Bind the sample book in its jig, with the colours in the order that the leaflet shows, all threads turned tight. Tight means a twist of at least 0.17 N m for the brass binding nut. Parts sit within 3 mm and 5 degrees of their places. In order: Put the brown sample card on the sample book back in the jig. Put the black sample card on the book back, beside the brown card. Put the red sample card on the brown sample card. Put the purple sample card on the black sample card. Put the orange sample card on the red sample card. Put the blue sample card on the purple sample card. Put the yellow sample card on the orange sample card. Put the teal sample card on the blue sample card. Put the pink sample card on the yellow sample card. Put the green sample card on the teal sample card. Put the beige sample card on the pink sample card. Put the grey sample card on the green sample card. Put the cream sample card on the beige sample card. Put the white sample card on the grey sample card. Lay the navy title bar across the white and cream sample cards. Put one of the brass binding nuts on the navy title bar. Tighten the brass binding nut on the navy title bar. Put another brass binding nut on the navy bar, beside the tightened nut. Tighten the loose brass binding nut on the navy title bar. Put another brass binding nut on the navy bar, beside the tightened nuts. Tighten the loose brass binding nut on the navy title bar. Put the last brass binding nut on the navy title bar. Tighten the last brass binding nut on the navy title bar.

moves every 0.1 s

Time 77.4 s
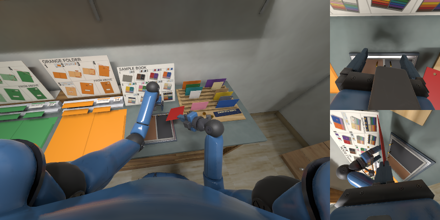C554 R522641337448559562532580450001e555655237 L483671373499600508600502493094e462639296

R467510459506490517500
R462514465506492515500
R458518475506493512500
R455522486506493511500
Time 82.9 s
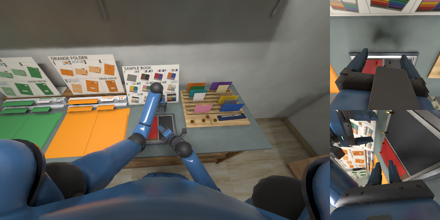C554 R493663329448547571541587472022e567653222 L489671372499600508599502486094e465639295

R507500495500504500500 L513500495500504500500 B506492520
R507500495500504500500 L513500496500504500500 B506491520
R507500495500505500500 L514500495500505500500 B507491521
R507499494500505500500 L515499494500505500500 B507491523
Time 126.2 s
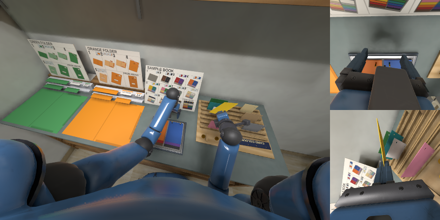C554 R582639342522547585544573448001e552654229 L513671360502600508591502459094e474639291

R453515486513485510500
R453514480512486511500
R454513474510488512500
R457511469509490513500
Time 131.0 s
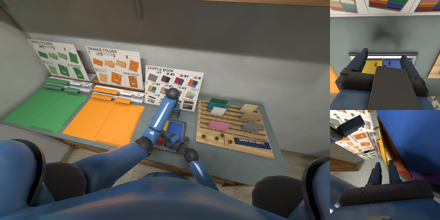C554 R495670324432529568508594468022e568650211 L513671360502600508591502459094e474639291

R499509492501496483500
R499508489501496484500
R499505486500497487500
R503500484498499491500
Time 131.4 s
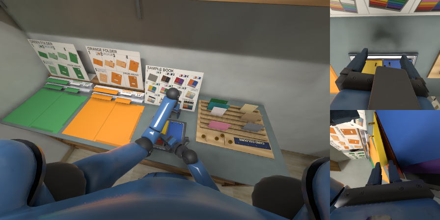C554 R495673319437543565529590469022e571649211 L513671360502600508591502459094e474639291

R508496487496501494500
R517493507491504492500
R527491529485507488500
R535490536484509486500
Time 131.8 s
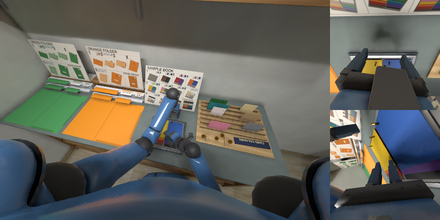C554 R502670323447558561538581456022e566651215 L513671360502600508591502459094e474639291

R539489534485511485500
R543488531486512485500
R545487529487513485500
R546487528489514484500
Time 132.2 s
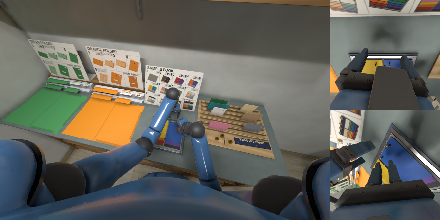C554 R524664337476582553543558431022e556655236 L513671360502600508591502459094e474639291

R546488528491514484500
R546488529492515484500
R546488529492515483500
R545488530493516483500
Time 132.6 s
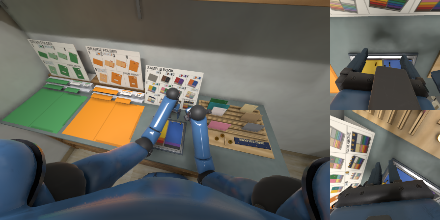C554 R544659350508590544537538415022e552653257 L513671360502600508591502459094e474639291

R545489531494516482500
R545489531495517482500
R544489530495518482500
R544489529494519482500
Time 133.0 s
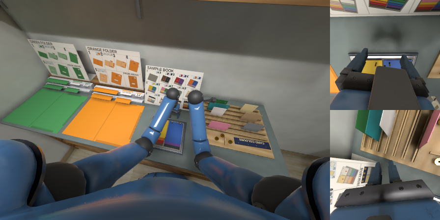C554 R564655363542586529520522405022e550647276 L513671360502600508591502459094e474639291

R543489528493520482500
R542490526492521484500
R539492522491521486500
R532494516491519489500
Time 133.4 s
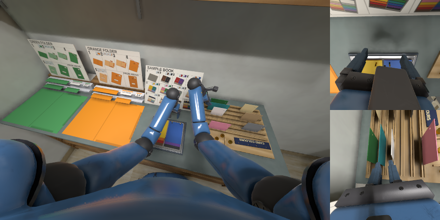C554 R582651373566575500492508401022e550636295 L513671360502600508591502459094e474639290

R525497511491516492500
R517498507493511494500
R511498504496507496500
R505499502
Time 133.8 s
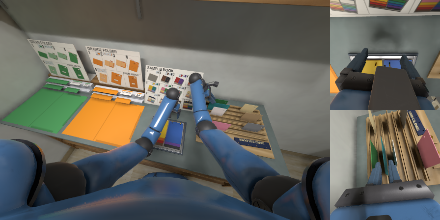C554 R589651376570569483476500403022e551625307 L513671360502600508591502459094e474639290

hold
hold
R500508500
R500517500
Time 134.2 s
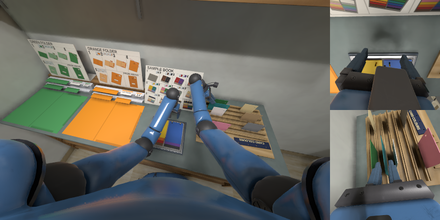C554 R589653376570569483477500403022e552625307 L513671360502600508591502459094e474639291

R500521500
R500520500
R500512499
hold
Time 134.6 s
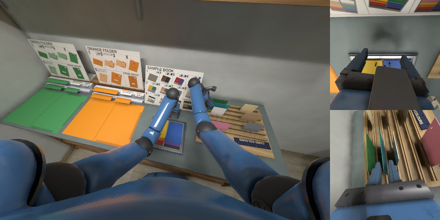C554 R589660376570569483476500403022e552626306 L513671360502600508591502459094e474639290

hold
R500499500500500500478
hold
hold
R500500500
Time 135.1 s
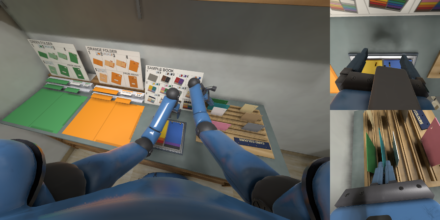C554 R589660376570569483477500403002e552626306 L513671360502600508591502459094e474639291

hold
hold
hold
hold
R500487500
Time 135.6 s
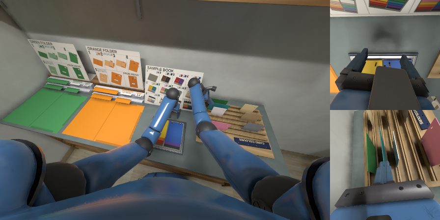C554 R589659376570569483477500403001e552626306 L513671360502600508591502459094e474639291

R500476499501499501500
R499478494506495504500
R498486488511490506500
R498489483514487507500
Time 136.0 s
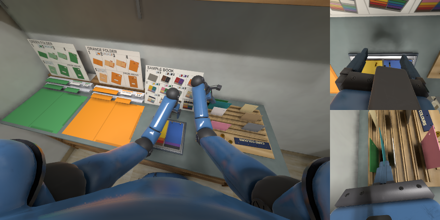C554 R588651372566575499487510401001e552632300 L513671360502600508591502459094e474639290

R498489482516487508500
R498490482517487508500
R498491481517488508500
R496492481517489508500
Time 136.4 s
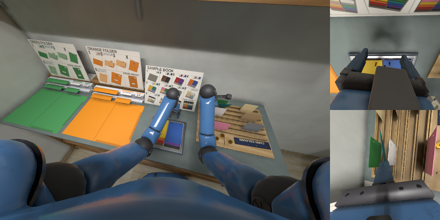C554 R587647364553579531503535406001e555645282 L513671360502600508591502459094e474639291

R494492482517489508500
R491492483518489508500
R487493484518489509500
R483494485517488509500
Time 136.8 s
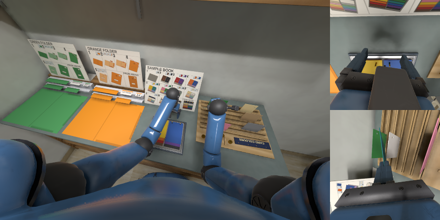C554 R582643357535572560512560421001e557652263 L513671360502600508591502459094e474639291

R480494486516488510500
R476495485516488511500
R472496485516487511500
R468498483515487511500
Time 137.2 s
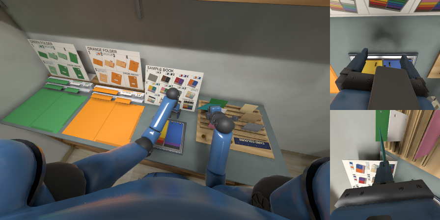C554 R570641350510558581514580441001e555655242 L513671360502600508591502459094e474639291

R466499480515487511500
R464501475515487511500
R462504469515487511500
R466509463513489508500
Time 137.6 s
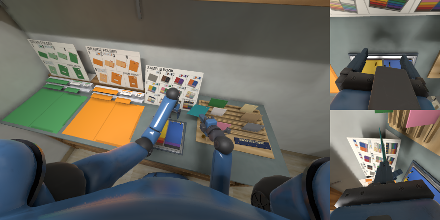C554 R554643338485538591509592463001e551652215 L513671360502600508591502459094e474639291

R472514459510491504500
R476519456506492501500
R479522455502493499500
R476520460499490501500
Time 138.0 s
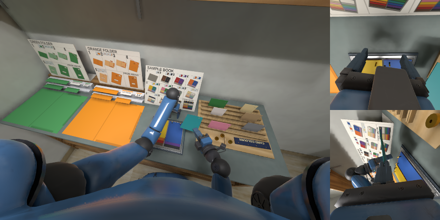C554 R545650321476531592511595471001e547639188 L513671360502600508591502459094e474639291

R469518467497487506500
R464516483499487511500
R462515502502487516500
R470517513504490514500
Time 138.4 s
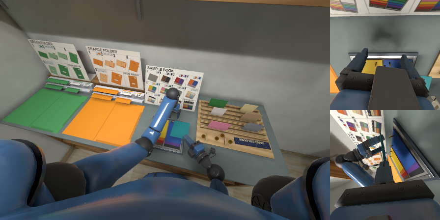C554 R530657313454526585502596472001e551635184 L513671360502600508591502459094e474639291

R481521515504494508500
R488518512503497504500
R492512507
R496507503
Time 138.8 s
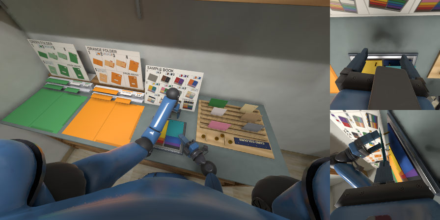C554 R524665318448518583495597476001e556640190 L513671360502600508591502459094e474639291

R499502501500500501500
hold
hold
R500502501
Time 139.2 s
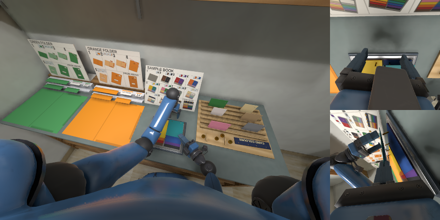C554 R524665318448518584494597476001e556641190 L513671360502600508591502459094e474639291

R500505502
R500507501
R500508500
R500509500
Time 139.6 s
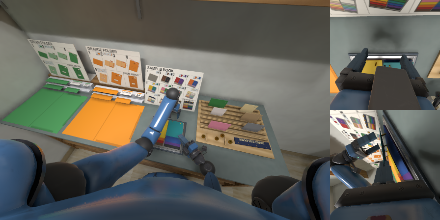C554 R524669319448518584494597476001e556641191 L513671360502600508591502459094e474639291

R500508500
R500506500
hold
hold
hold
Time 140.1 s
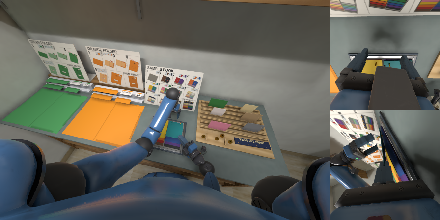C554 R524671319448518583494597476001e556642192 L513671360502600508591502459094e474639291

R500499499500500500521
hold
R500500500
hold
hold
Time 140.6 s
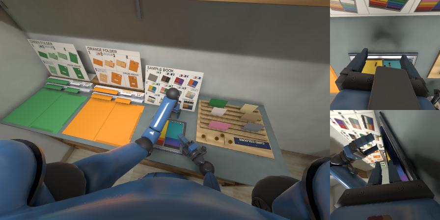C554 R524671319448518584494597476022e556642192 L513671360502600508591502459094e474639291

hold
R499501498499499496500
R498503495496498489500
R499505493493497485500
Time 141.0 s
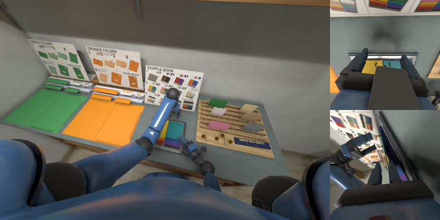C554 R523672318448524582502596473022e557641191 L513671360502600508591502459094e474639291

R500506493492497484500
R500504489494498487500
R501500481496499492500
R505497482495501493500
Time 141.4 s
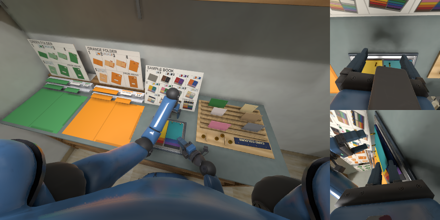C554 R524673312452541577521591465022e561639188 L513671360502600508591502459094e474639290

R511495492493505492500
R515494503491509490500
R520493512489511488500
R521493515490511489500
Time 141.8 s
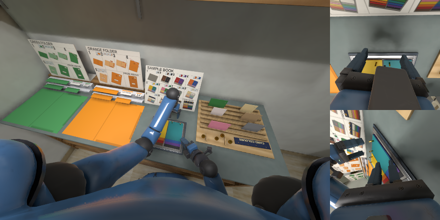C554 R530671313468558575529582450022e566640190 L513671360502600508591502459094e474639291

R517494511493508492500
R510496506496505495500
R504498503498503498500
hold
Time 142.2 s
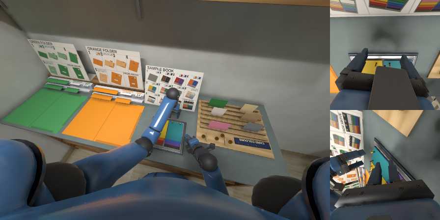C554 R535669316480565573531575442022e566643196 L513671360502600508591502459094e474639291

hold
R500500500
hold
R501500501 L501500501 B499501500
R503500502 L503500502 B498502500
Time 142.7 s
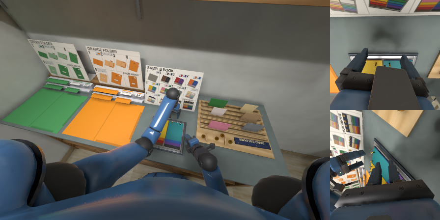C554 R535669316480565573531575441022e565643196 L513671360502600508591502459094e474639291

R504500502 L504499502 B497504500
R505499503 L505499503 B496505501
R506499505 L506499505 B495506501
R507500506 L507499506 B494507500
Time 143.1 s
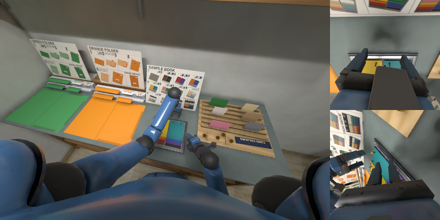C554 R538669318480565573531575441022e562644197 L516671362502600508591502459094e475637292

R508500506 L509500506 B493508500
R509499507 L510500507 B492509501
R511499508 L511499508 B491510501
R511500508 L511499508 B491511500
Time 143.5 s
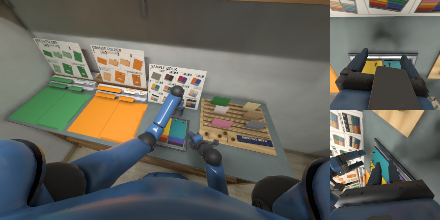C554 R542669321479565573531575441022e556646199 L520671365501600508591502459094e478634295

R511500508 L512499508 B490511500
R512500509 L512500509 B490511501
R513500509 L513500510 B490512501
R513499509 L513499509 B490512501
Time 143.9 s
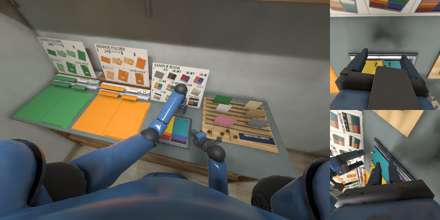C554 R547669325480565573531575442022e551648204 L526671370501600508591502459094e482629300

R513500510 L512499509 B489512500
R513500509 L512499509 B490512500
R512499508 L513500509500501500500 B490512501
R511499509 L512500509 B490511501
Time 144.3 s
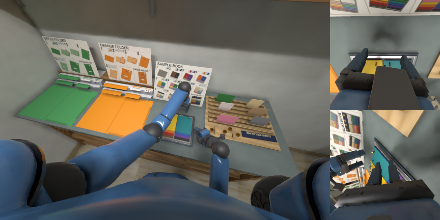C554 R553669329479565573531575442022e549650210 L531671374501600507591502458094e486623304

R512500509 L512499509 B491511501
R511500508 L511499508 B492510500
R509500507 L509500507 B492509500
R509500506 L509500506 B493508501
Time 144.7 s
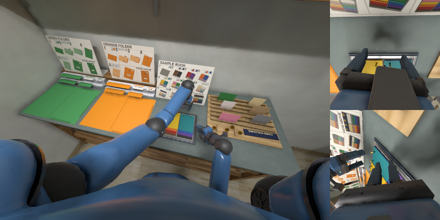C554 R558669332480565573531575441022e548652215 L536671377501600507591502458094e489617307

R508500505 L508499505 B494507501
R507500505500501500500 L507499505 B495506500
R505500504 L506500504 B495505500
R504500503 L504499503 B497504500
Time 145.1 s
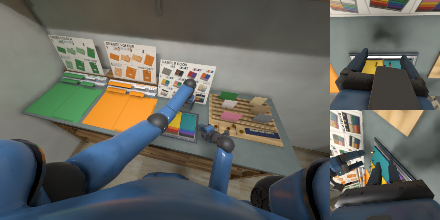C554 R561669335480565573530575441022e548652219 L539671379501600507591502458094e492612310

L502500501 B498502500
hold
hold
hold
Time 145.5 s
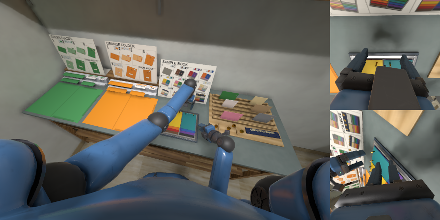C554 R561669335480565573530575441022e548652219 L540671380501600508591502458094e493611310

hold
R500499500
hold
hold
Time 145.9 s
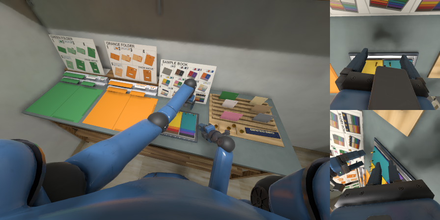C554 R562669335480565573530575441022e548652219 L540671380501600508591502458094e493611310

R515495507494507493500
R531489515488514486500
R536486518486517484500
R536486517485518483500
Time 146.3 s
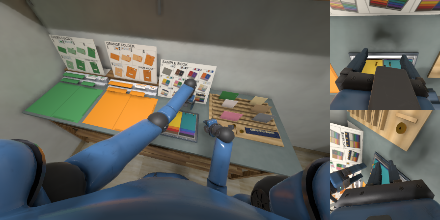C554 R572665340503576564530561426022e553655232 L540671380501600508591502458094e493611310

R535485515485519483500
R533485514486519483500
R532484514486518483500
R531483513486518483500
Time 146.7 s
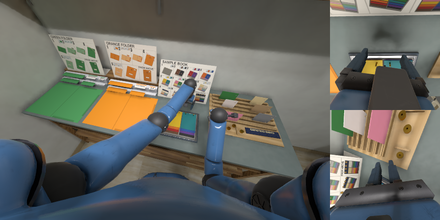C554 R585660346535583544521539410022e557654256 L540671380501600508591502458094e493611310

R529483512487519483500
R528483511487519483500
R527485510487519483500
R526489509488518484500
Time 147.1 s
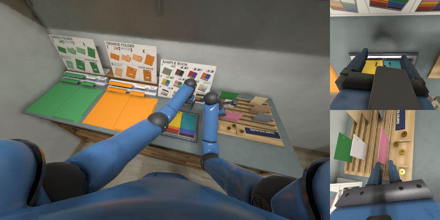C554 R600652351567574509498514401022e557647276 L540671380501600508591502458094e493611310

R522494508489516486500
R518498507490514489500
R512499505493510492500
R507499503496506495500
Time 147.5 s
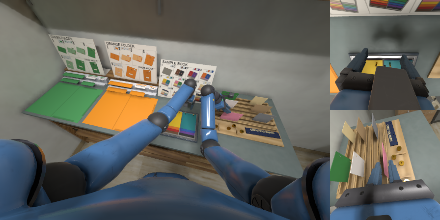C554 R608650355578561483478501403022e558640289 L540671379501600508591502458094e493611310

R503500501498503498500
hold
hold
R500508500
